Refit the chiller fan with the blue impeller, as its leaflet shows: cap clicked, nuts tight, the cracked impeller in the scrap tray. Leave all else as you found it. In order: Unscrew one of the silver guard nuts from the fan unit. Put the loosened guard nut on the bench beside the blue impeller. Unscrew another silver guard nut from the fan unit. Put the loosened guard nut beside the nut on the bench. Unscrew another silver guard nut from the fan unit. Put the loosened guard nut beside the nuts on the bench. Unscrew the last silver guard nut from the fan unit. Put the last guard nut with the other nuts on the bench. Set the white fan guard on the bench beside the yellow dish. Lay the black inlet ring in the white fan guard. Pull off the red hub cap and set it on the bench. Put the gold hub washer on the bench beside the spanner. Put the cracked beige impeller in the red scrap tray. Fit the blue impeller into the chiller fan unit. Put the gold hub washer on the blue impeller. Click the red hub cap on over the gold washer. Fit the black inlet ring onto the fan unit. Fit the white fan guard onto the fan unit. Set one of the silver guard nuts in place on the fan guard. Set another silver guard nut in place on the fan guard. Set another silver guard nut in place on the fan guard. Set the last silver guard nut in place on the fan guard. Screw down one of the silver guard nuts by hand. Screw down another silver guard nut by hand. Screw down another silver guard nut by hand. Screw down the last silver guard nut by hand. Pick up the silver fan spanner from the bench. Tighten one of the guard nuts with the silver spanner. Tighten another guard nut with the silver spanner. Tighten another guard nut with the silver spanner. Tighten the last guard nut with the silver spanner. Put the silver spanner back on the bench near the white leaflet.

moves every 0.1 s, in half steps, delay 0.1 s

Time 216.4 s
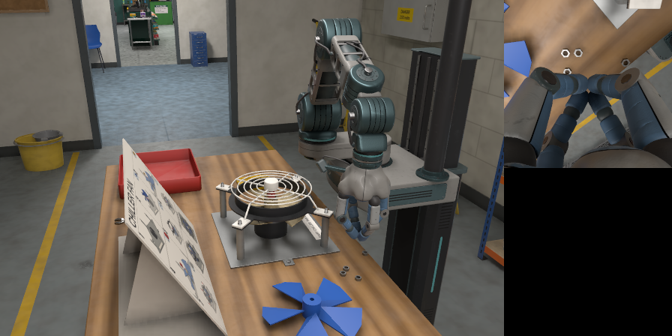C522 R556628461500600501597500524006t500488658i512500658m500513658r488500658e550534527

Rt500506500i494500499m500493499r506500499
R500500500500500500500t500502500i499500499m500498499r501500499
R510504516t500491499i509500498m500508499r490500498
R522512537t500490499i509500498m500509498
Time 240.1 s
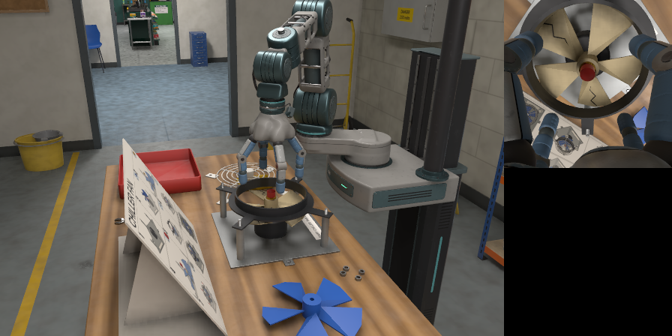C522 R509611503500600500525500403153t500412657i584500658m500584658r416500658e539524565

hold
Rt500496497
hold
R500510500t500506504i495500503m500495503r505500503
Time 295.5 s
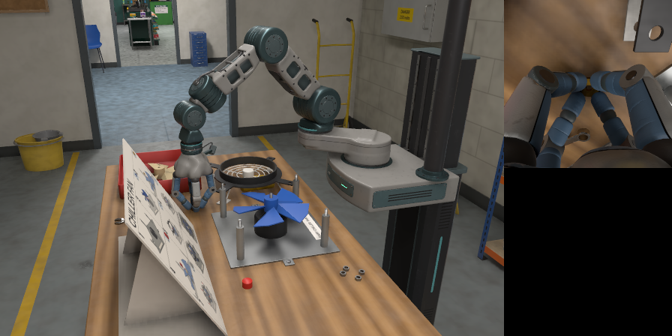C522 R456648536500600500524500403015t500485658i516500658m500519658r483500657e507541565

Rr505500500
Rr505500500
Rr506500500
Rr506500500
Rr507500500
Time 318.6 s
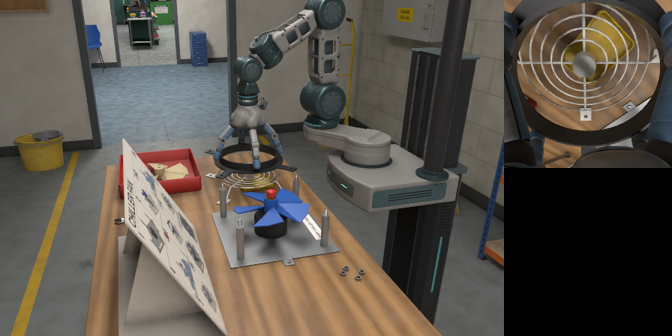C522 R495621573500600500524500403160t500400653i601500653m500602653r399500653e553522598

R519434397
R522450386
R523464381e465498464
R523474379
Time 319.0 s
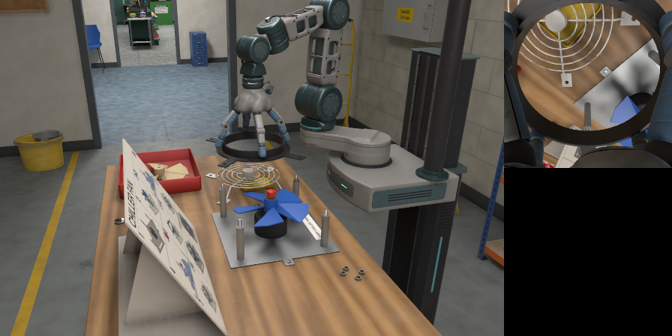C522 R500606549500600500524501403160t500400653i601500653m500602653r399500653e552522593

R525486377499500499500
R525498374
R525510377
R523522384
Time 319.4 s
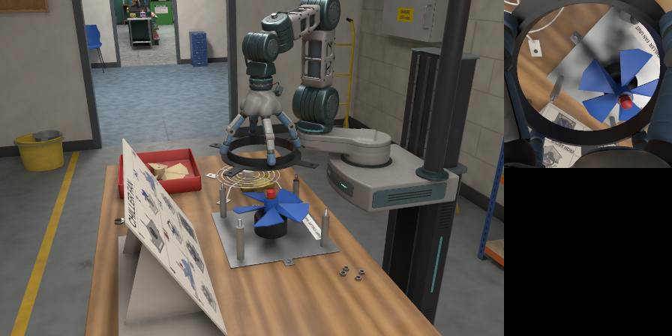C522 R505604523500600501524501403160t500400653i601500653m500602653r399500653e544522578

R519538403
R515550424
R507552456i476501508r523501508
R503548483
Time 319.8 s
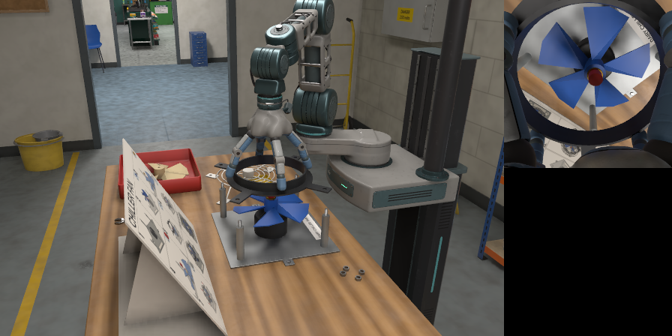C522 R509612504500600501524501403160t500400653i601500653m500602653r399500653e539523563

R500528500i476501508r523501508
R500510503i476501508r523501508
R499500501i476501508r523501508
Ri476501508r523501508
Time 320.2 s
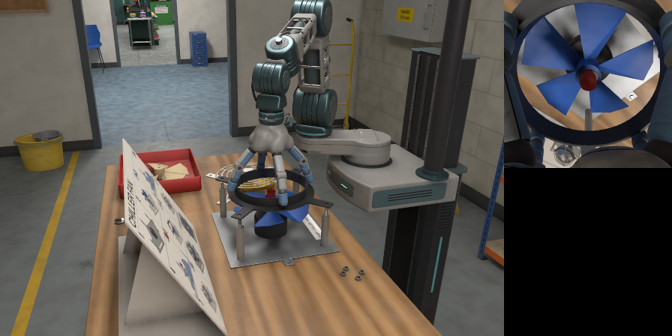C522 R509617503500600500524500403160t500400653i601500653m500602653r399500653e538524562

Ri476502508m500474509r523502508
Ri476502508r523502508
Ri476502508r523502508
R501502501i476502508r523502508
R503506500i476502508r523502508
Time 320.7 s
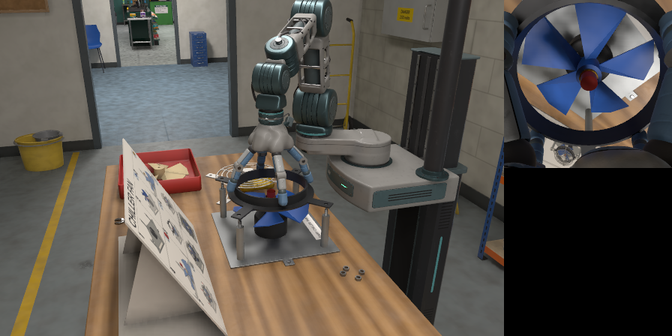C522 R509617503500600500524500403160t500400653i601500653m500602653r399500653e538524562

R503510500i476502508r523502508
R500510500i476502508r523502508
R500510500i477502508r523502508
R500510500i477502508r523502508
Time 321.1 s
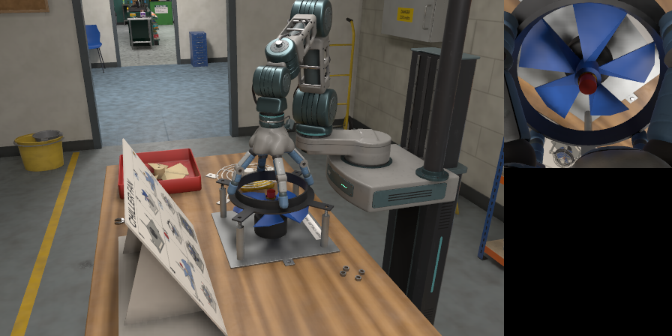C522 R509620503500600500524500403160t500400653i601500653m500602653r399500653e538524562

R500510500i476502508r523502508
R500510500i476502508r523502508
R500510500i476502508r523502508
R500510500i476502508r523502508
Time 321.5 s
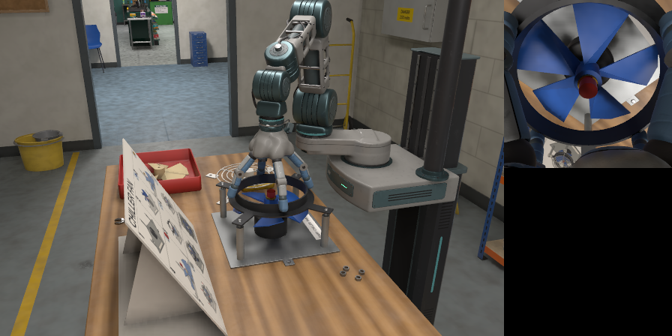C522 R509622503500600500524500403160t500400653i601500653m500602653r399500653e537524561

R500510500i476502508r523502508
R500508500i477502508r523502508
R500506500i477502508r523502508
Ri477502508r523502508
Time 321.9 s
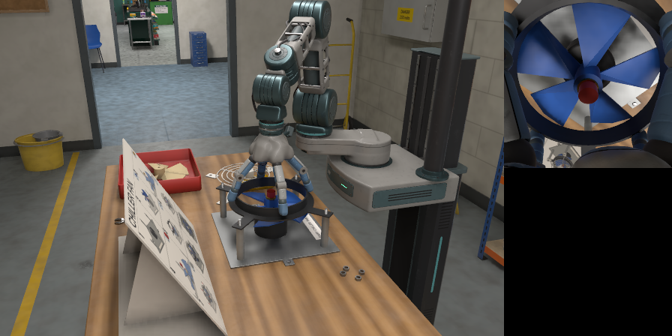C522 R509624503500600500524500403160t500400653i601500653m500602653r399500653e537524560

Ri476502508r523502508
R500500500i476503508r523503508
Ri476503508m501474509r523503508
Rt500508504i488501505m500487506r511501505
Rt500499500i501500500m500501500r501500500
Rt500498498i502500498m500502498r498500498
Rt500496497i504500497m500504497r496500497
Rt500491493i509500493m500508493r491500493
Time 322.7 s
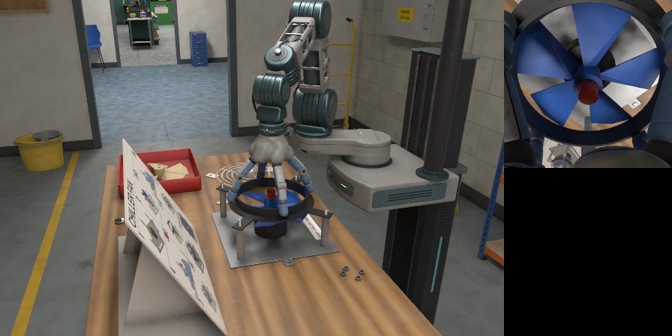C522 R509624503500600500524500403160t500398652i603500651m500604651r397500652e537524560

Rt500491493i509500493
Rt500494496i506500496m500505496r494500496
hold
R500494500
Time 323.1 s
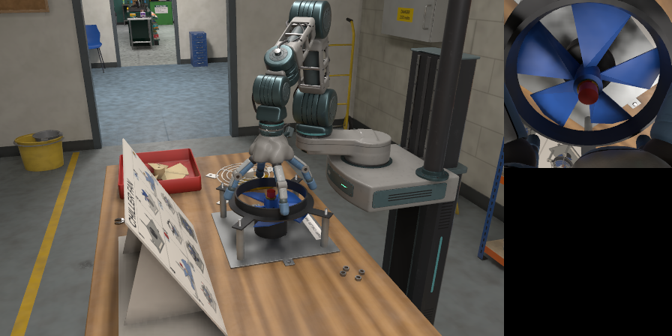C522 R509624503500600500524500403160t500389645i611500645m500611646r389500646e537524560

R500484500
R500474500
R500466500
R500470500
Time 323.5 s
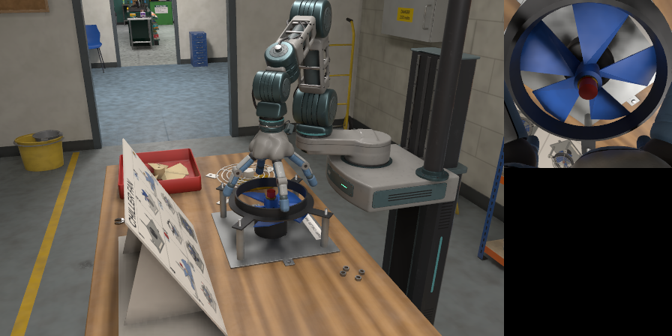C522 R509620503500600500524500403160t500389646i612500645m500611645r389500646e538524562

hold
hold
hold
hold
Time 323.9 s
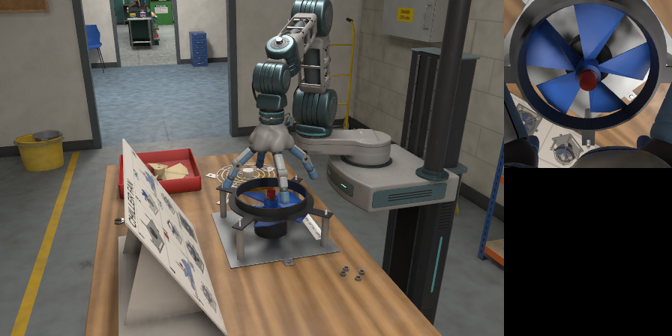C522 R509617503500600500524500403160t500389646i612500645m500611645r389500646e538523563

R500488503t500507505i494500504m500494504r506500504
R499476504t500513509i488500509m500488509r512500509
R497468514t500513508i488500508m500489508r512500508
R497468525t500512508i488500508m500490507r511500508
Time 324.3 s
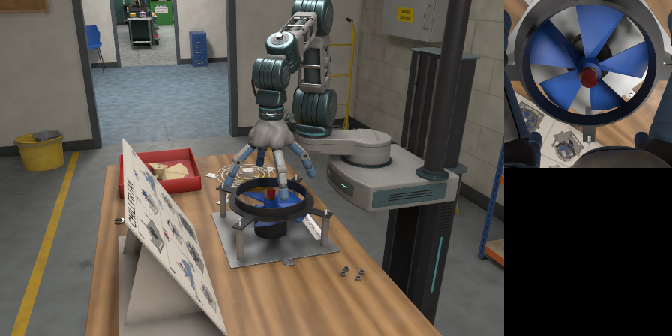C522 R509614504500600500524500403160t500397652i605500651m500604651r395500651e539523564

R493472541t500512504i488500505m500489505r512500505
R490476555t500511503i488500504m500489504r512500504
R488484565t500512501i489500502m500490503r513500502
R485490568t500511500i486500501m500485502r513500501
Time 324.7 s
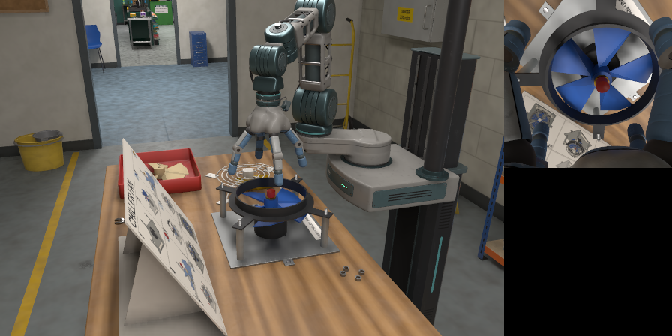C522 R507608515500600500524500403158t500414658i589500657m500591657r411500658e542522575

R487496569t500510499i488500500m500487500r511500500
R487500569t500510500i489500500m500489500r511500500
R487504569t500511499i489500499m500490499r510500499
R487506569t500512500i489500500m500489500r510500500
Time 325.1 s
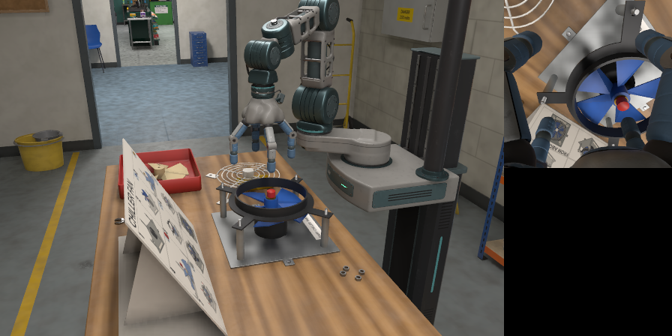C522 R504608530500600499524499403130t500427658i575500658m500576658r425500658e546522585

R487510569t500511500i488500500m500489500r511500500
R485512568t500512500i488500500m500488500r512500500
R485514568t500512500i488500500m500489500r511500500
R487514569t500512500i488500500m500488500r511500500
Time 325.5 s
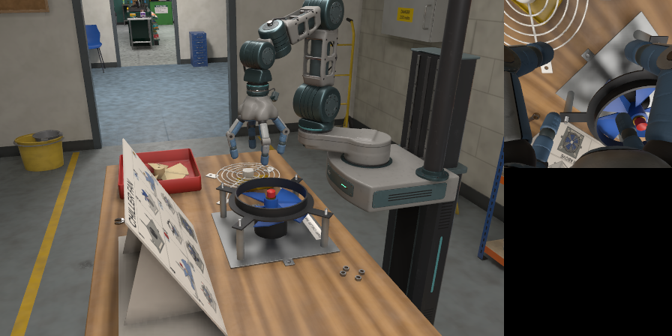C522 R501610545500600500524499403102t500442657i561500657m500563658r438500658e550522592

R488516568t500512500i488500500m500488500r512500500
R487520566t500512500i488500500m500488500r512500500
R487524566t500512500i488500500m500488500r512500500
R487526564t500512500i488500500m500488500r512500500
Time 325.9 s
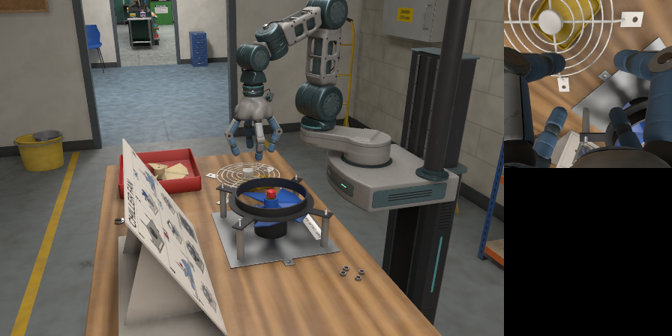C522 R498614557500600500524499403077t500455658i549500658m500551658r449500658e553522595

R488528562t500505500i488500500m500488500r513500500
R488528556t500505500i495500500m500488500r511500500
R490530549i495500500m500494500r506500500
R493532541t500502499m500498499r502500499e489502511
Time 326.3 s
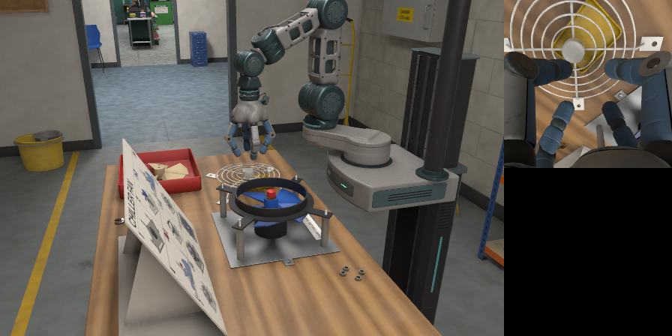C522 R496621571501600500524499403053t500465658i538500658m500536658r464500658e553522598

R494532531t500505499i491500498m500494498r507500498
R497530523t500501500i498500500m500498500r501500500
R497528511t500499500
R497522506t500498501
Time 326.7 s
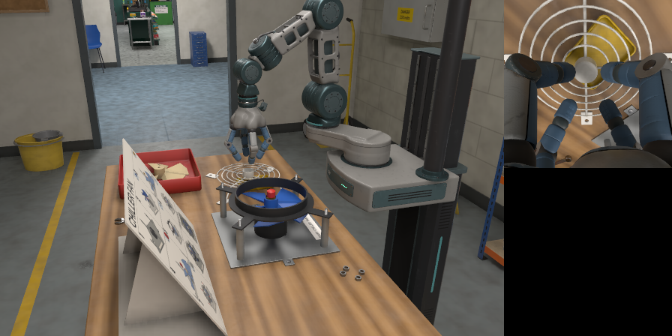C522 R495627576501600500524500403047t500467657i533500657m500534657r467500657e551522599

R500512503r499500500
R501504501
hold
hold
R499520499
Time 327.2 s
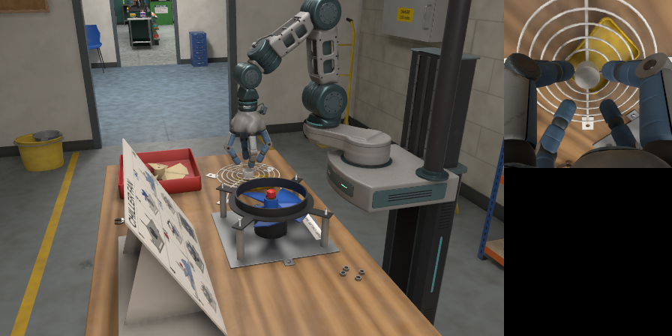C522 R495629577500600500524500403050t500466658i534500657m500534658r466500657e549522598

R499538499500498500500
R499542499
R500532500
R500518500
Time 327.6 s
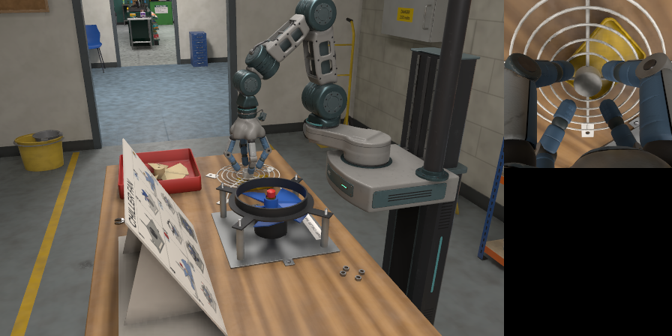C522 R494636577501600500525500403050t500466658i534500658m500534658r465500657e543523596

hold
hold
hold
Rt500506500i495500500m500495500r505500500
hold
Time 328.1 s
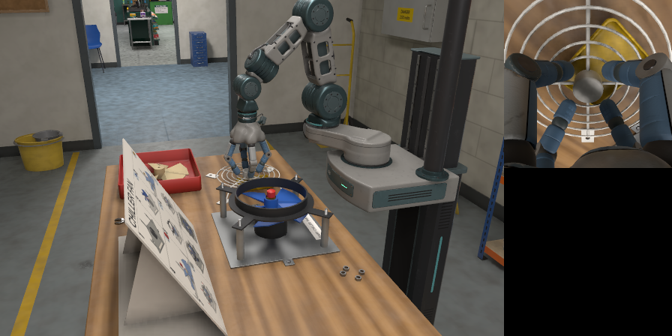C522 R494638576500600500525500403049t500466658i534500658m500534658r466500657e543523596

Rt500506500i495500500m500495500
Rt500506500i495500500m500495500r505500500
Rt500506500i495500500m500495500r505500500
Rt500506500i495500500m500495500
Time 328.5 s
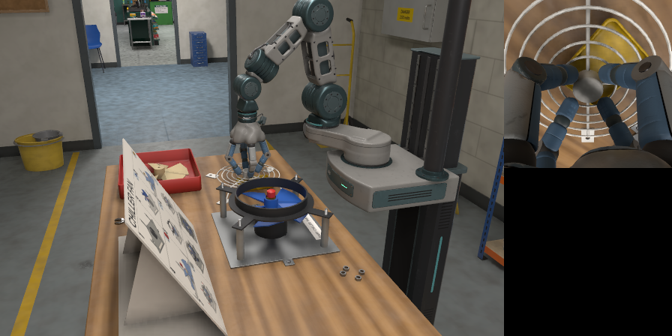C522 R494638576500600500525500403035t500474658i528500658m500528658r471500657e543523596

Rt500501499i495500500m500495500r505500500
Ri499500500m500500499r505500500
Rt500508497i491500497m500491496r508500497
Rt500520491i474500486m500474486r524500487
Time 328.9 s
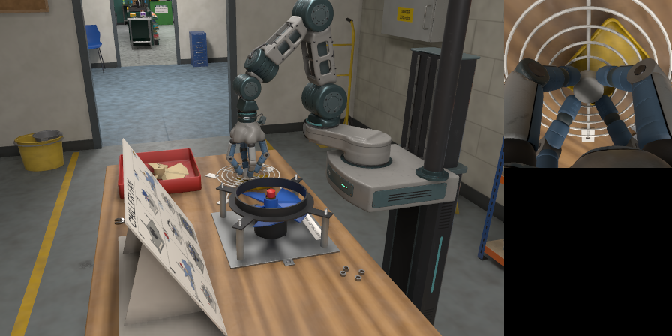C522 R494638577500600500525500403032t500475658i526500658m500526658r475500658e543523596

Rt500525487i466500479m500466480r532500480
Rt500523488i467500480m500466480
hold
Rr530500482
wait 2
R500470500
R500436497
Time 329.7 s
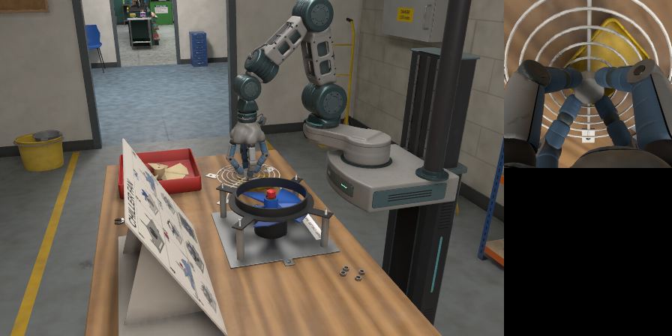C522 R494638576500600500525500403028t500478657i524500657m500525657r477500657e543523596

R503402489t500523488i466500479m500465479r532500480
R506382475t500526485i462500475m500461475r536500476
R509376452500500500500t500529483i459500471m500458471r539500472
R515384432t500530482i457500469m500456469r541500470
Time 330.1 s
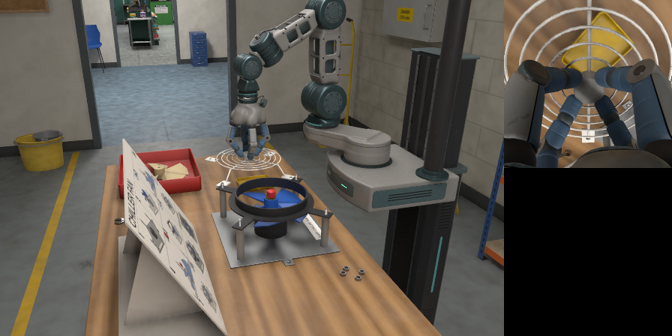C522 R495616573500600500525500403028t500478657i524500657m500525657r477500657e556522600

R518400412
R519418394
R523438379
R526456370
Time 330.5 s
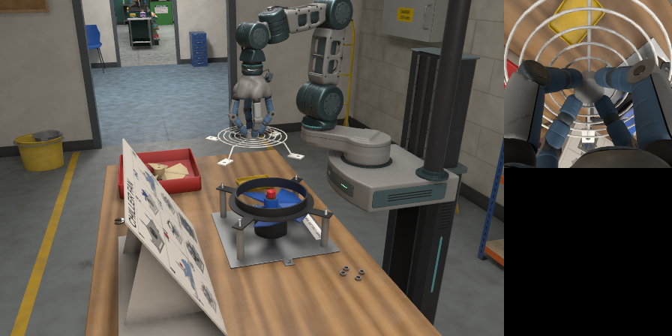C522 R499596553499600500525500403028t500478657i524500657m500525657r477500657e555522596

R528474366
R528490366
R526510367
R525526371
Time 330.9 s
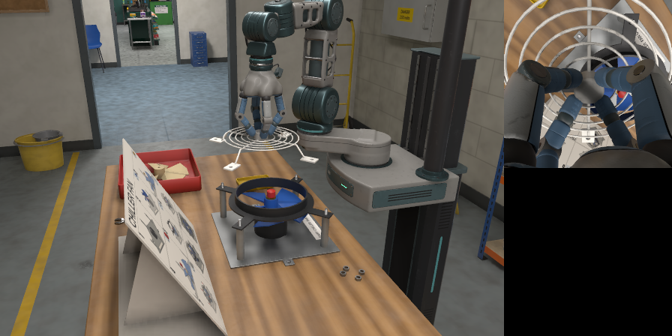C522 R505592525500600501525501403028t500478657i524500657m500525657r477500657e546522581

R522548391
R518564418
R507566456
R502556487
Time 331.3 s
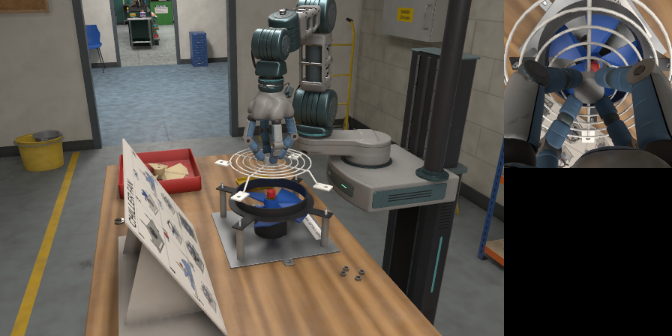C522 R509601505500600501525501403028t500478657i524500657m500525657r477500657e541522568

R499532501
R500510503
hold
hold
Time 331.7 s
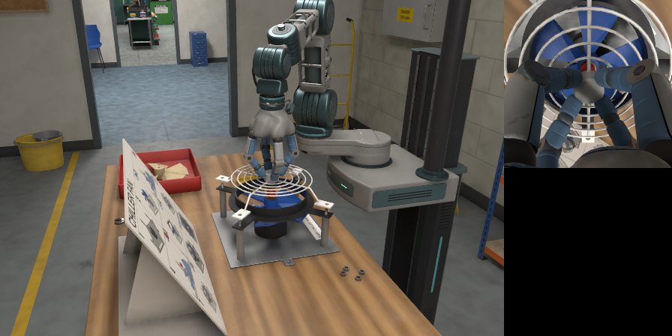C522 R509609503500600500525500403028t500478657i524500657m500525657r477500657e540523565

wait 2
R499500501
R499502501
R499506501t500529483i457501468m501456469r541501470
R500508500
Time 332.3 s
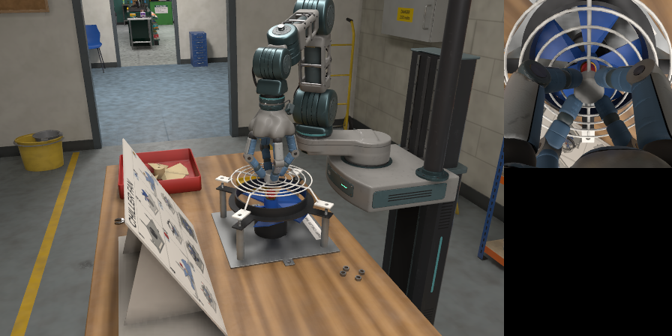C522 R509609503500600500525500403028t500478657i524500657m500525657r477500657e540523565

R500508500
R500508500
R500508500
R500508500
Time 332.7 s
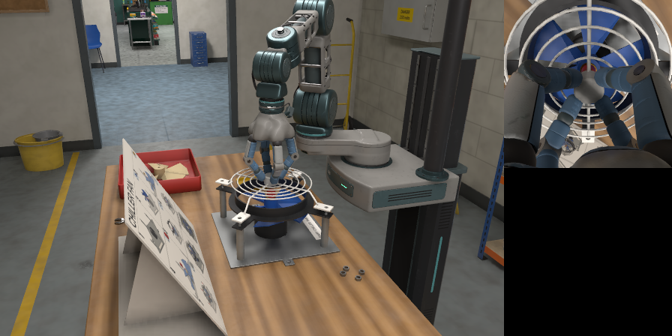C522 R509611503500600500525500403028t500478657i524500657m500525657r477500657e539523565

R500508500
R500508500
R500506500
R500506500
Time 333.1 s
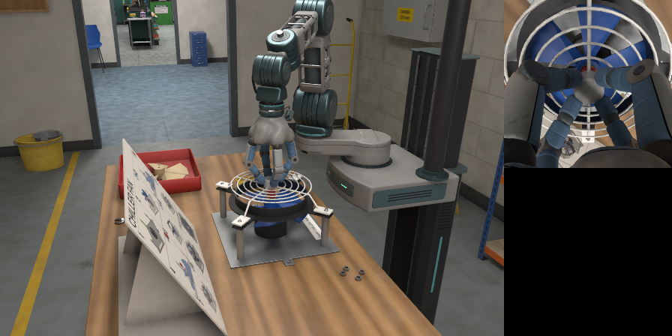C522 R509613503500600500525500403028t500478657i524500657m500525657r477500657e539523564

R501508501
hold
R500498500i457501467m501456468r541501469
R500496500i457501467m501456468r541501469
